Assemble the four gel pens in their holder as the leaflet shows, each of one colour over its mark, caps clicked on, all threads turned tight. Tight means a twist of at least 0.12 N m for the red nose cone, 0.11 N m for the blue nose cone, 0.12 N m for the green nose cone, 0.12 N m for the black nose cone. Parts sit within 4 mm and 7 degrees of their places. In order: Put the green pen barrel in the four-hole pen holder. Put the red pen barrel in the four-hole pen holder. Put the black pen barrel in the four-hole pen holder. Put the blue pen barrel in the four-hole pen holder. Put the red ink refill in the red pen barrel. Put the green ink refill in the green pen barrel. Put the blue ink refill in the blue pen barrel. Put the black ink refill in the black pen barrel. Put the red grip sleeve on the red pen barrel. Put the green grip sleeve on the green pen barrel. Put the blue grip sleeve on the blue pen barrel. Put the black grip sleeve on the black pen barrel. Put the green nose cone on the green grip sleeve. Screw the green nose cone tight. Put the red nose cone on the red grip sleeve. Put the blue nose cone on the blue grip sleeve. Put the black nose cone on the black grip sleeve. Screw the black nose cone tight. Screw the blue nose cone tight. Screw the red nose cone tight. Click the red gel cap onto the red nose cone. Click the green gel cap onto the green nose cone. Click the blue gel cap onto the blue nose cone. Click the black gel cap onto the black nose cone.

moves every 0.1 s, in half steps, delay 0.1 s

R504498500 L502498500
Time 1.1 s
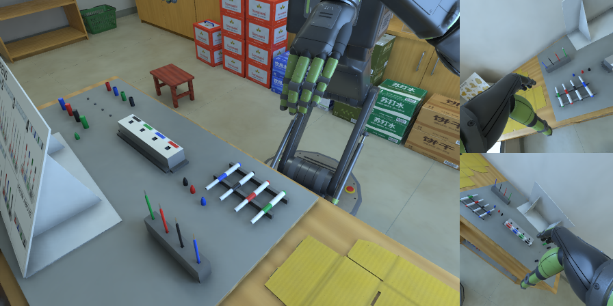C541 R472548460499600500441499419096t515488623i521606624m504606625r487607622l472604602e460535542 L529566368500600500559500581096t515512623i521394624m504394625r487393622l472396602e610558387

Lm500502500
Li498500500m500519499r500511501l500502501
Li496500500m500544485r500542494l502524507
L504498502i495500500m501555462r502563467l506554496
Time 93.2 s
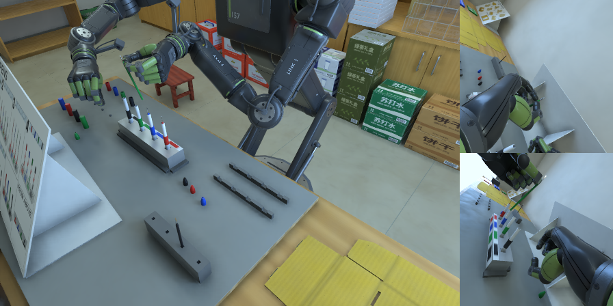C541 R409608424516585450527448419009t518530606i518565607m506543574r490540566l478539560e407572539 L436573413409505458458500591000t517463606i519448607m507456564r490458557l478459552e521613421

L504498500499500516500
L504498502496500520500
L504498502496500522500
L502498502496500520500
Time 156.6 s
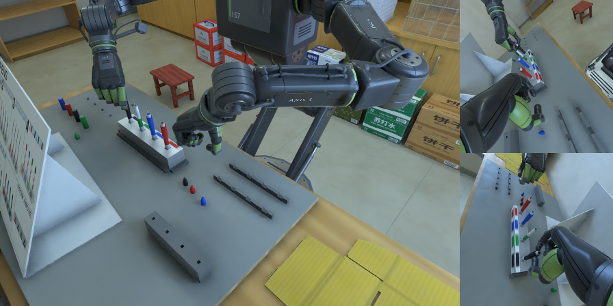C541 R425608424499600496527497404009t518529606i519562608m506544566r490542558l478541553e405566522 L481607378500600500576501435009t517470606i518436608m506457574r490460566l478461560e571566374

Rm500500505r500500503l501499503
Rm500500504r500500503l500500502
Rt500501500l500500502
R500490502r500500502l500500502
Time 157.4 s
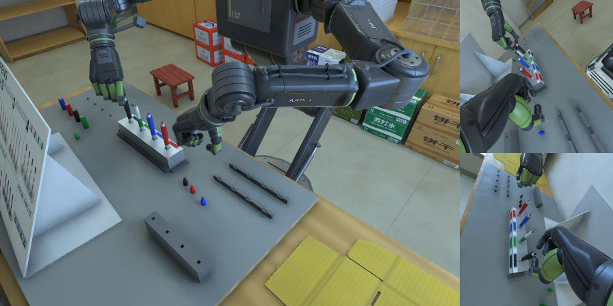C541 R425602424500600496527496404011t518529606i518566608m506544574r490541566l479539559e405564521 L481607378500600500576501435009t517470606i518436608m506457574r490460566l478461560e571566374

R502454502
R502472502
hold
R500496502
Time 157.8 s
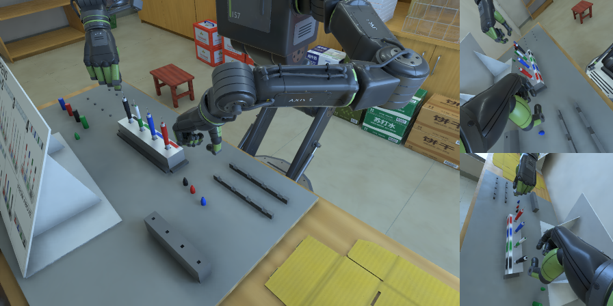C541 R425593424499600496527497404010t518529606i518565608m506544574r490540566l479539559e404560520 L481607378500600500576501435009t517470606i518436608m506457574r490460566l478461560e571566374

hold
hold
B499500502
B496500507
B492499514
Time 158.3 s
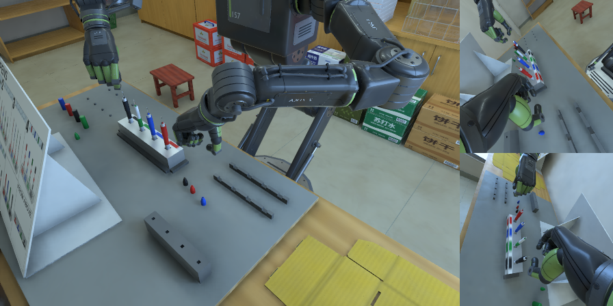C541 R425593423500600496527497404010t518529606i518565608m506544574r490540566l479539559e404560520 L481607378500600500576501435009t517470606i518436608m506457574r490460566l478461560e571566375

B488499522
B483498530
B479498538
B475497545
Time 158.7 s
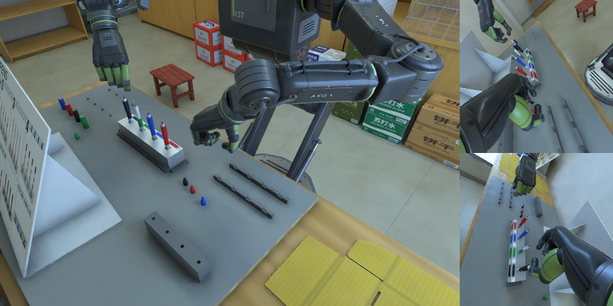C541 R433593421500600496533497406010t518529606i518565608m506544574r490540566l479539559e406560516 L492607379500600500580500440009t517470606i518436608m506457574r490460566l478461560e582566381

B472496551
B469496557
B466495563
B463495568
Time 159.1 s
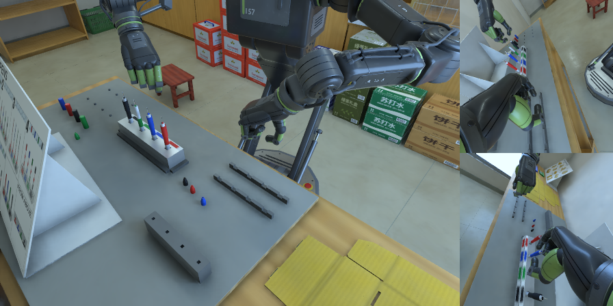C541 R452593417500600496546497411010t518529606i518565608m506544574r490540566l479539559e412560507 L517607384500600500588501453009t517470606i518436608m506457574r490460566l478461560e605566400

B460494572
B458494576
B457493579
B455493582
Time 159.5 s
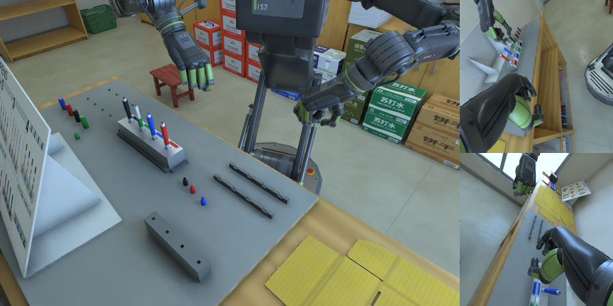C541 R481593417501600497564497423010t518529606i518565608m506544574r490540566l479539559e422560496 L551607398499600500596501472009t517470606i518436608m506457574r490460566l478461560e634566433

B454493584
B454493584
B454492584
B454492584
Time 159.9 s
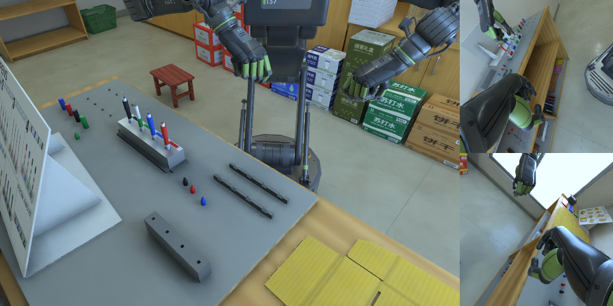C541 R513593424502600497581497441010t518529606i518565608m506544574r490540566l479539559e436560487 L585607423499600500600501497009t517470606i518436608m506457574r490460566l478461560e657566477

B455493583
B455493581
B457493579
B459494576
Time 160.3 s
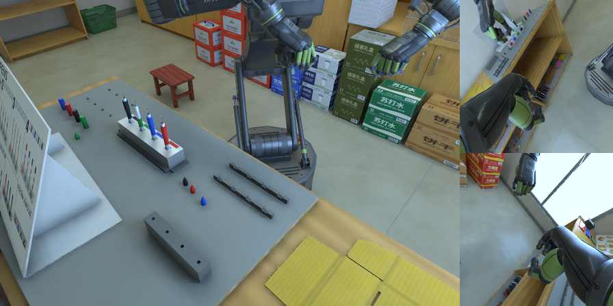C541 R542593439503600498593497463010t518529606i518565608m506544574r490540566l479539559e452560481 L612607456499600500598501522009t517470606i518436608m506457574r490460566l478461560e669566526

B461495571
B463495566
B466495561
B470496556
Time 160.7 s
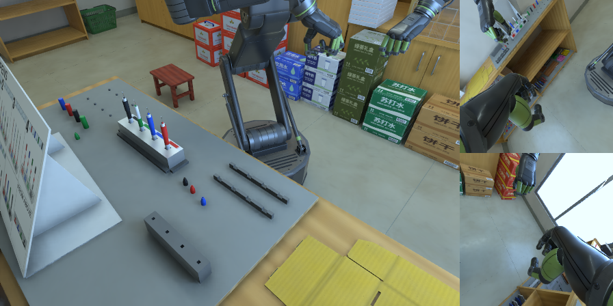C541 R562593455503600498598497482010t518529606i518565608m506544574r490540566l479539559e467560479 L628607485499600500592501540009t517470606i518436608m506457574r490460566l478461560e669566569

B473496550
B477497542
B481498535
B485499528
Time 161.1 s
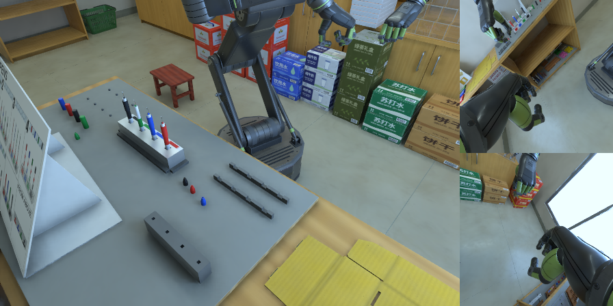C541 R576593473503600498600497499010t518529606i518565608m506544574r490540566l479539559e478560479 L636607514499600500583501555009t517470606i518436608m506457574r490460566l478461560e664566599

B488499521
B493499513
hold
hold
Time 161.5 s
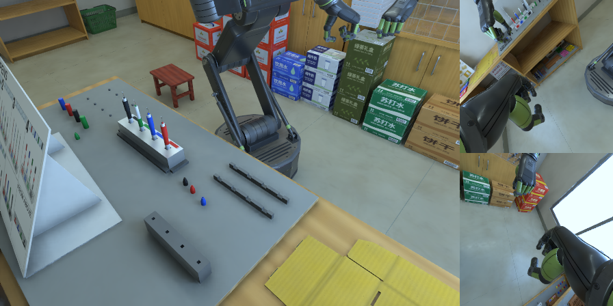C541 R581593480503600499600497505010t518529606i518565608m506544574r490540566l479539559e483560480 L638607525499600500580501561009t517470606i518436608m506457574r490460566l478461560e660566612

hold
hold
hold
hold
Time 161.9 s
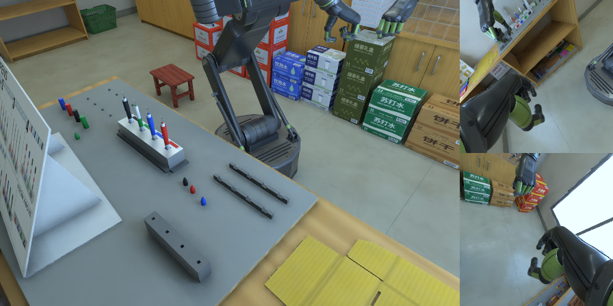C541 R581593480503600499600497506010t518529606i518565608m506544574r490540566l479539559e483560480 L638607525499600500579501561009t517470606i518436608m506457574r490460566l478461560e660566612

R498500500
R500508494500502500500
R501518490500506502500
R501526486500510502500e506524502
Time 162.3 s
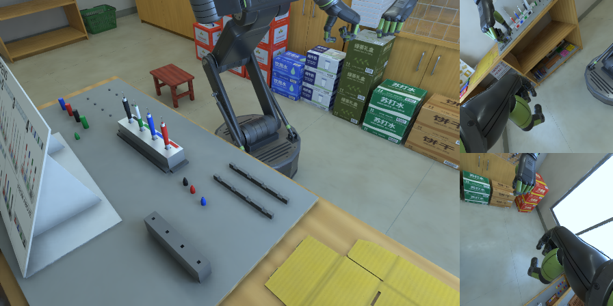C541 R581593480503600499600497505010t518529606i518565608m506544574r490540566l479539559e483561480 L638607525500600500579501561009t517470606i518436608m506457574r490460566l478461560e660566612

R499536482500512502500e506534504
R498548478502514504500e506540506
R498558474502518504500e507544509
R494570469500520504500e505552512
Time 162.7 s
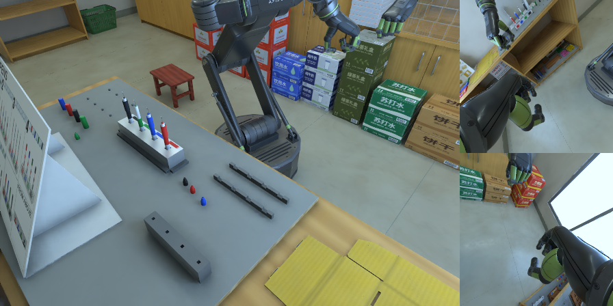C541 R581601475501600499600499496010t518529606i518565608m506544574r490540566l479539559e483567481 L638607525499600500579501561009t517470606i518436608m506457574r490460566l478461560e660566612

R491582467500524506500e505558516
R484594469499526508500e504562520
R476604470499528510500e502566524
R466614471499530512500e498570530
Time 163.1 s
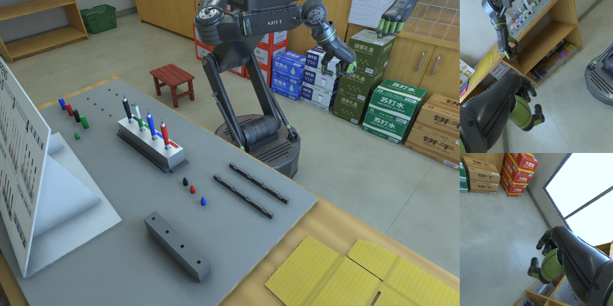C541 R579619468496600500598504480010t518529606i518565608m506544574r490540566l479539559e484579484 L638607525500600500579501561009t517470606i518436608m506457574r490460566l478461560e660565612

R458624477501532514500e497574538
R445634484501534518500e494576546
R433642491498536520500e490576551
R424644502499536518500e483576559
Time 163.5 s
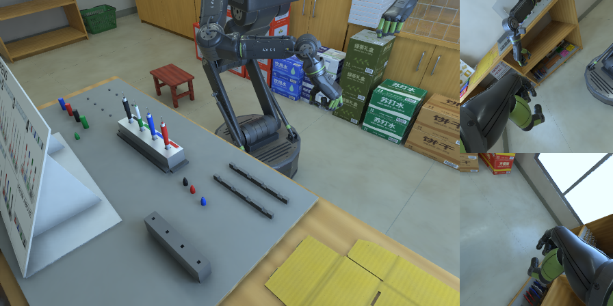C541 R572642464487599503591513460010t518529606i518565608m506544574r490540566l479539559e483594492 L638607525500600500579501561009t517470606i518436608m506457574r490460566l478461560e660565612

R419642514501542514500e481574567
R422634526503550508500e478568573
R425626534506560498500e474562576
R429616541509568491500e471556582
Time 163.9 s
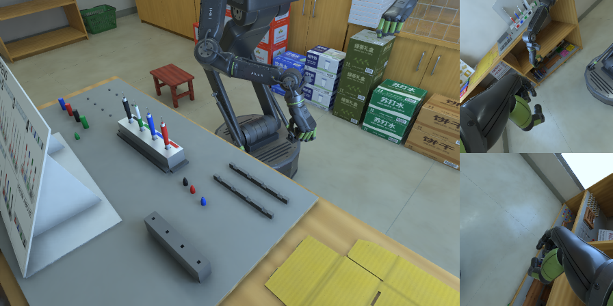C541 R553677466477597512570525433010t518529606i518565608m506544574r490540566l479539559e479610506 L638607525500600500579501561009t517470606i518436608m506457574r490460566l478461560e660566612

R422610544509572489500e469550586
R412606551509572489500e467542590
R401602558507570491500e463534591
R391596566504566494500e463526591
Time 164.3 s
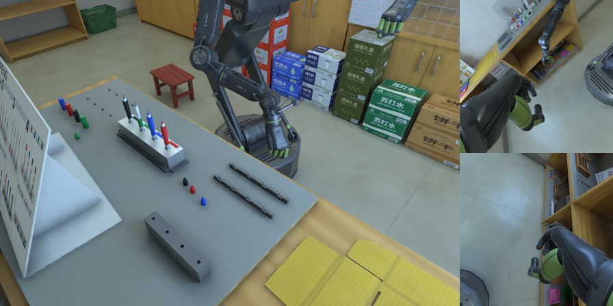C541 R536701476494596526530527408010t518529606i518565608m506544574r490540566l479539559e472620524 L638607525499600500579501561009t517470606i518436608m506457574r490460566l478461560e660566612

R382588571504562496500
R378580577502560500500
R375570580502556502500
R377560583500550504500
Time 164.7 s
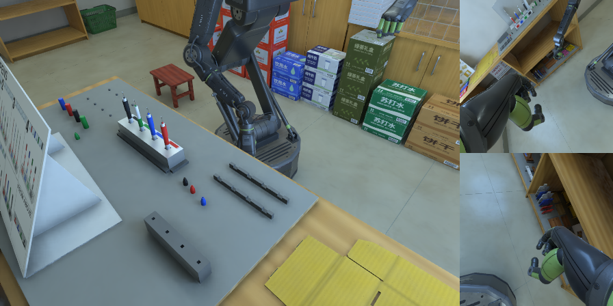C541 R515718489509595529491529405010t518529606i518565608m506544574r490540566l479539559e463624544 L638607525500600500579501561009t517470606i518436608m506457574r490460566l478461560e660566612

R379548581500546504500e468492572
R387538581500542504500e469488564
R394528576500536506500e473486558
R404520571500530506500e480486553
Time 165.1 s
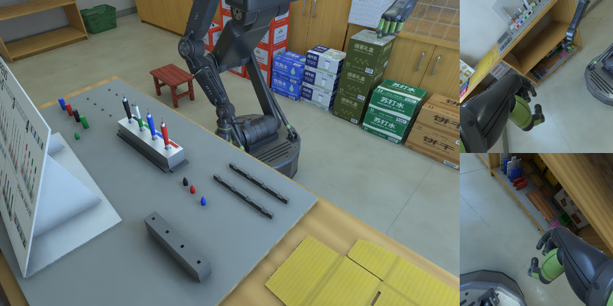C541 R489730506516596524457529414010t518529606i518565608m506544574r490540566l479539559e457623559 L638607525499600500579501561009t517470606i518436608m506457574r490460566l478461560e660566612

R417514564500526506500e482486545
R430510555500522506500e485488537
R444506544500516504500
R459502531500512504500
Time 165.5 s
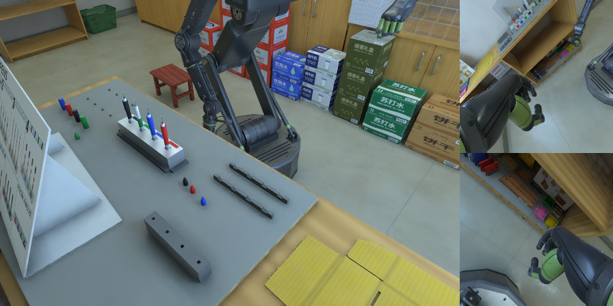C541 R468735522518596520437526427010t518529606i518565608m506544574r490540566l479539559e452620569 L638607525500600500579501561009t517470606i518436608m506457574r490460566l478461560e660566612

R475500518
hold
R498500502
R500500500
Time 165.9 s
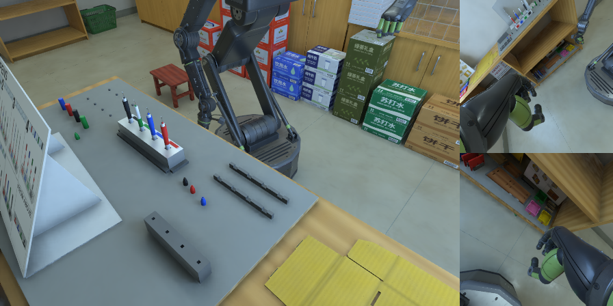C541 R462735527517597518433525430010t518529606i518565608m506544574r490540566l479539559e451619573 L638607526500600500579501561009t517470606i518436608m506457574r490460566l478461560e660566612

R500498500500502500500
hold
R500500500500500500500 B505497500
R500500500 B515490499
B527481499
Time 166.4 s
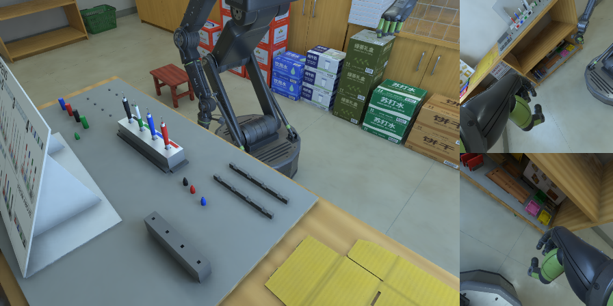C541 R462735526517597518432525431010t518529606i518565608m506544574r490540566l479539559e451619572 L638607525500600499579501561009t517470606i518436608m506457574r490460566l478461560e660566611

B538474498
B545469498
B547468498
B544470498
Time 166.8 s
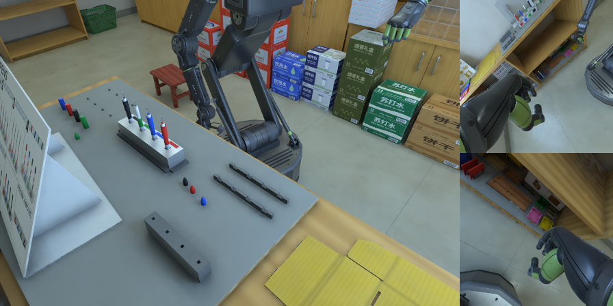C541 R461735508517597518432525431010t518529606i518565608m506544574r490540566l479539559e451619554 L637607506500600500580501560009t517470606i518436608m506457574r490460566l478461560e659566592

B537475499
B526482499
B513491499
hold
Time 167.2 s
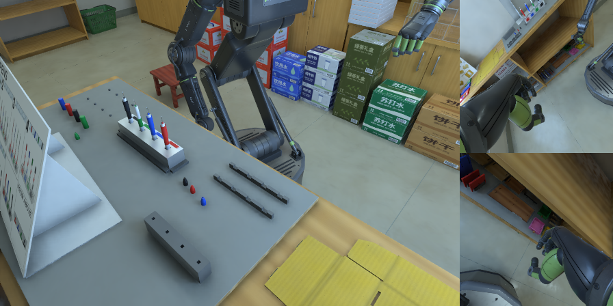C541 R461735490517597519432525431010t518529606i518565608m506544574r490540566l479539559e450619535 L636607487500600500580500560009t517470606i518436608m506457574r490460566l478461560e659566573

hold
hold
hold
hold
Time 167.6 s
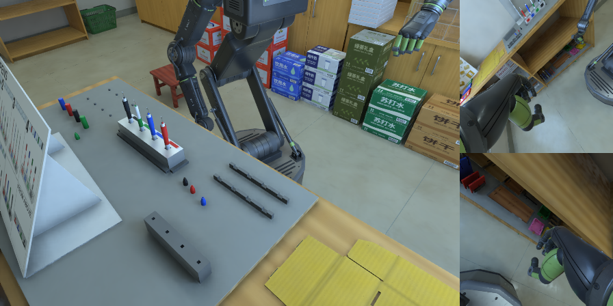C541 R461735489517597518432525431010t518529606i518565608m506544574r490540566l479539559e450619535 L636607486500600499580501560009t518470606i518436608m506457574r490460566l478461560e659566572

hold
hold
hold
hold
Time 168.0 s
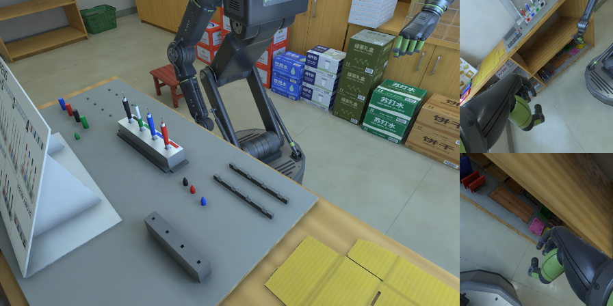C541 R461735488517597518432525431010t518529606i518565608m506544574r490540566l479539559e450619534 L636607485500600500580500560009t517470606i518436608m506457574r490460566l478461560e659566572

R500504500 L500504500
R500510500e500512500 L500510500e500512500
R500518500e498520502 L500518500e500520500
R500524500e496526502 L498524500e500528500
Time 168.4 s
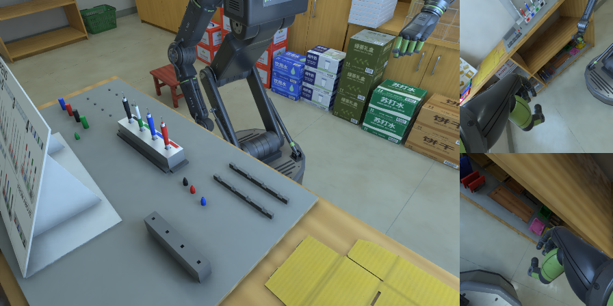C541 R461736488517597518432525431010t518529606i518565608m506544574r490540566l479539559e451620534 L636608485500600500580501560009t517470606i518436608m506457574r490460566l478461560e659567572

R500530500e498532500 L500528500e500532500
R500536500e500538500 L500536500e500538500
R500542500e502542500 L500542500e500542500
R500548500e506546496 L500548500e500546500
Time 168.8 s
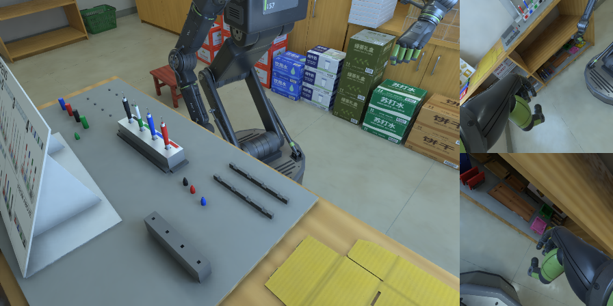C541 R461743488517597518432525431010t518529606i518565608m506544574r490540566l479539559e450627534 L636615485500600500580501560009t518470606i518436608m506457574r490460566l478461560e659574572

R500548500e508546497 L500550500e500544500
R500546500e506544498 L498546498e500542500
R500542500e500542500 L498540500e500540500
R500542500e500542500 L500540500e500542500
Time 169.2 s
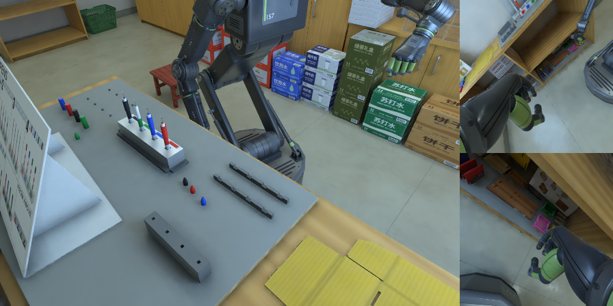C541 R460754488517597518432525431010t518529606i518565608m506544574r490540566l479539559e452637534 L636625485500600500580501560009t517470606i518436608m506457574r490460566l478461560e659583572

R500538500e498540502 L500538500e500542500
R500538500e498540502 L500540500e500542500
R500540500e500542500 L500540500e500542500
R500542500e502542498 L500542500e500542500
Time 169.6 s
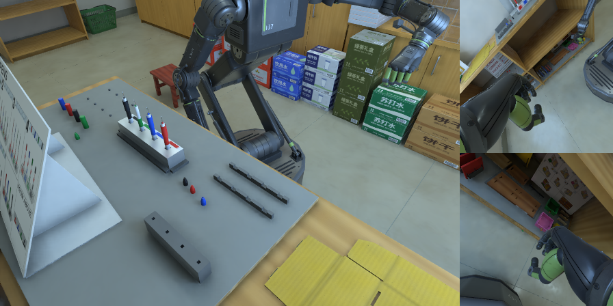C541 R461761488517597518432525431010t518529606i518565608m506544574r490540566l479539559e452646534 L636633485500600500580501560009t517470606i518436608m506457574r490460566l478461560e659592572

R500540500e502540500 L500540498e500540500
R500538500e500540500 L500540498e500540500
R500538500e498540500 L500538500e500540500
R500538500e498540502 L500538500e500540500
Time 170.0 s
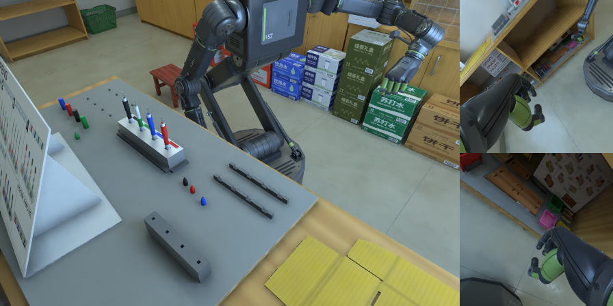C541 R460771489517597518432525431010t518529606i518565608m506544574r490540566l479539559e452655534 L636643485500600500580501560009t517470606i518436608m506457574r490460566l478461560e659601572

R500542500e500542500 L500540500e500540500
R500542500e500542500 L500542498e500542500
R500540498e498542500 L500540498e500542500
R500540500e500542500 L500542498e500544500
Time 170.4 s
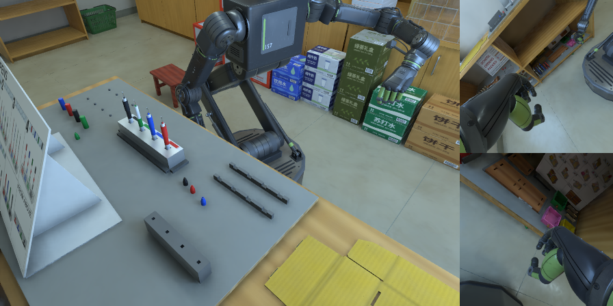C541 R461780489517597518432525431010t518529606i518565608m506544574r490540566l479539559e452664534 L636652485500600500580501560009t517470606i518436608m506457574r490460566l478461560e659610572

R500542500e502542500 L500542500e500542500
R500540500e500542500 L500540500e500540500
R500538498e498540502 L500538500e500540500
R500540500e500542500 L500542498e500542500
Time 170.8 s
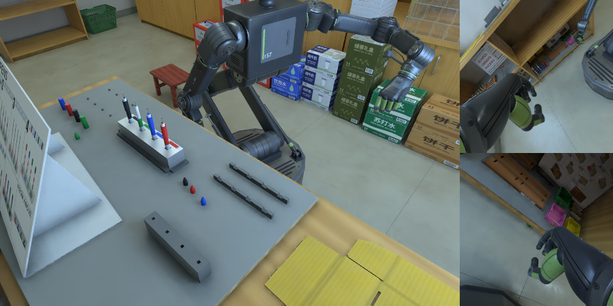C541 R460789488517597518432525431010t518529606i518565608m506544574r490540566l479539559e452673534 L636661485500600500580501560009t517470606i518436608m506457574r490460566l478461560e659619572

R500540500e500542500 L500540498e500542500
R500542500e500542500 L500542500e500542500
R500540500e498542500 L500540500e500542500
R500540500e500542500 L500542498e500542500
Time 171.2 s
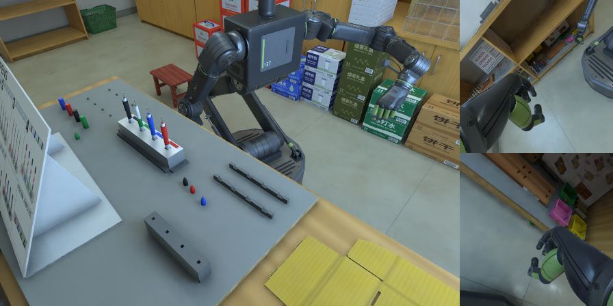C541 R460798488517597518432525431010t518529606i518565608m506544574r490540566l479539559e452681534 L636670485500600500580501560009t517470606i518436608m506457574r490460566l478461560e659628572

R500540500e500542500 L500540498e500542500
R500542500e500542500 L500542498e500542500
R500544500e502544500 L500544500e500542500
R500540500e500542500 L500540500e500542500
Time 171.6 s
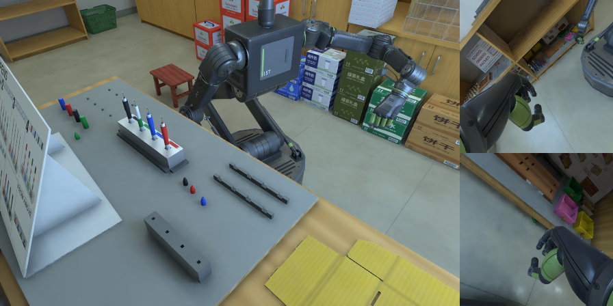C541 R460806489517597518432525431010t518529606i518565608m506544574r490540566l479539559e452691534 L636678485500600500580501560009t517470606i518436608m506457574r490460566l478461560e659637572

R500540500e500540500 L500540500e500542500
R500538500e500540500 L500540498e500540500
R500538498e500540500 L500538498e500538500
R500538500e500540500 L500538498e500540500
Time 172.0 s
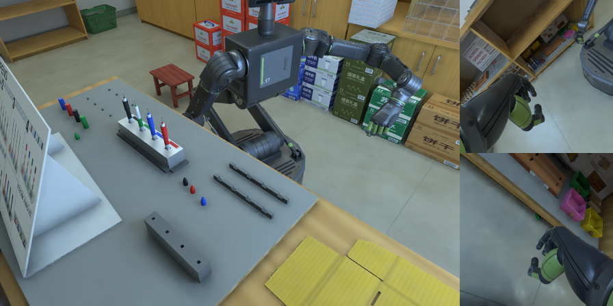C541 R460816489517597518432525431010t518529606i518565608m506544574r490540566l479539559e452699534 L636688486500600500580501560009t517470606i518436608m506457574r490460566l478461560e659646572

R500538500e500540500 L500540500e500540500
R500538500e498540500 L500538500e500538500
R500534500e494538504 L502532498e500538500
R500526500e490532505 L502526498e500534498
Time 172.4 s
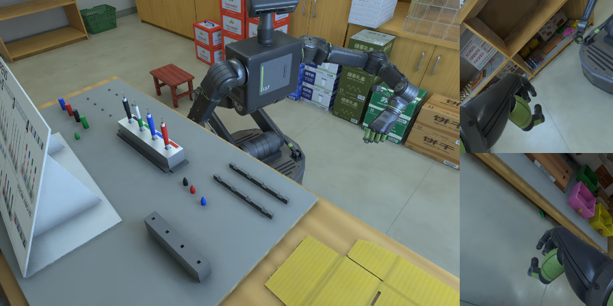C541 R460824488517597518432525431010t518529606i518565608m506544574r490540566l479539559e452708534 L636695486500600500580501560009t518470606i518436608m506457574r490460566l478461560e659654572

R500518500e494524504 L500520498e500526500
R500512500e498514500 L500514500e500514500
Re500506498
L500502498
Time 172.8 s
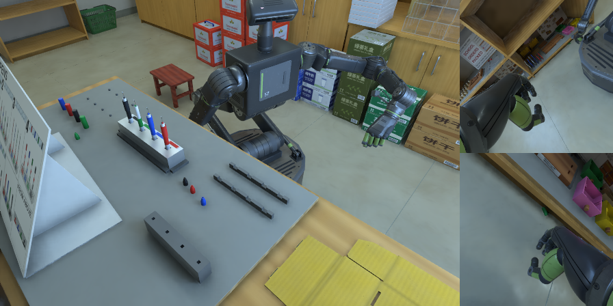C541 R461829488517597518432525431010t518529606i518565608m506544574r490540566l479539559e450713535 L636701486500600500580501560009t517470606i518436608m506457574r490460566l478461560e659660572

hold
R500502498
hold
hold
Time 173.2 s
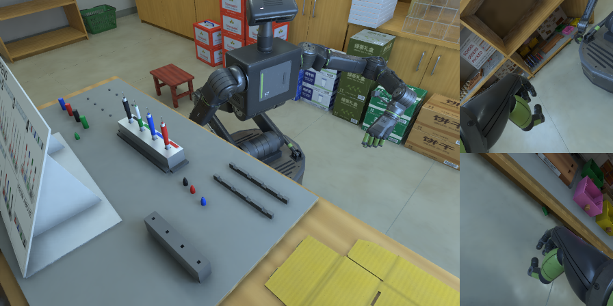C541 R460829488517597518432525431010t518529606i518565608m506544574r490540566l479539559e450713534 L636701485500600500580501560009t517470606i518436608m506457574r490460566l478461560e659660572

Rt507504502i499505503m500500504
Rt531519501i498526510m499504523r500498510l500500502
Rt545537492i502555504m497541549r498519544l498503523
Rt539551477i508566487m498594533r492568551l490534544
Rt513554467i510549479m500598503r493600520l484572531
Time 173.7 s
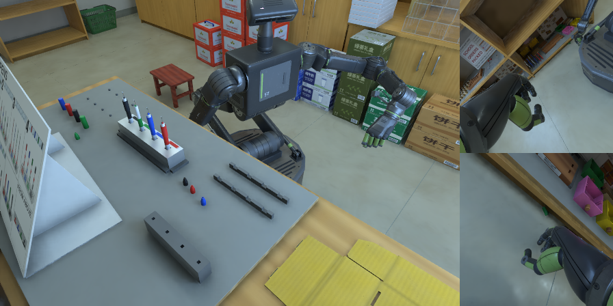C541 R460829488517597518432525431011t548546608i516594619m505551603r490539584l477537566e450713534 L636701485500600500580501560009t517470606i518436608m506457574r490460566l478461560e659660572

Rt493540473i508523484r495583487l483574504
Rt490521485i503505495m501519488r500531486
Rt492507496i502497503m500504497r501506495
Rt496495508i502491508m500470517r501481512l500501499
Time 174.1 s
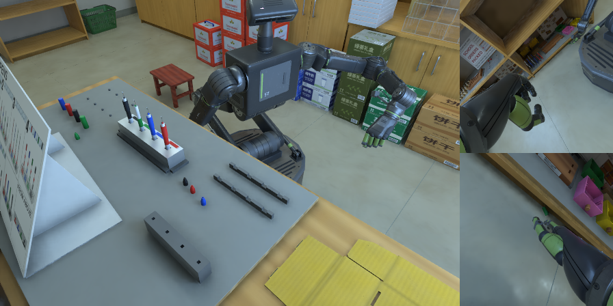C541 R461829488517597518432525431029t561601574i526642598m505648607r483639604l461615593e450713534 L636701485500600500580501560009t517470606i518436608m506457574r490460566l478461560e659660572

Rt490487516i502480516m500414509r504434513l504468514
Rt483480517i502477517m501397467r506404478l513428499
Rt480484511m501432440r506426444l515426467
Rt484489505m501479451r503469447l506457452
